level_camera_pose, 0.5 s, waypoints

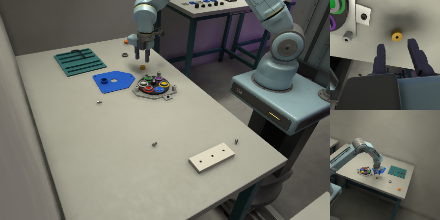R -51 483 942, 2 100 3, -88 1 47, 38. Base. Camera 543, 4 62 78, 100 -6 0
R487621486502600503412501547038 B500500500

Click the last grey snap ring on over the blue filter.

R465624515488597477412500548038
